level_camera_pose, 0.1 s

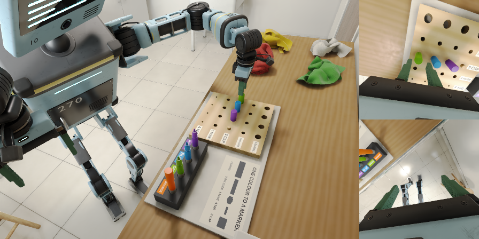R -336 412 303, 0 100 0, -75 0 -66, 110. L 205 600 767, 0 100 0, -42 0 -91, 37. Base. Camera 702, -6 70 71, 100 9 0
R416603326500600500425500434110 L551650442500600500458500409037 B500500500

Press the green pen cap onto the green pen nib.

L552650442500600500458500409037
